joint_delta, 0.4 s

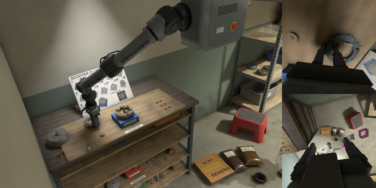R joints -46 124 18 98 -55 18 123, 453 -486 361, 0 0 -100, 0 -100 0, 94. L joints 27 53 -49 45 -56 -12 -19, 381 582 35, 0 0 -100, 99 11 0, 31. Torso joints 650. Base. Camera -776 904 899, 74 -44 -50, -54 -84 -7

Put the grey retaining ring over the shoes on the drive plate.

L500497499496503500498469 B500500500
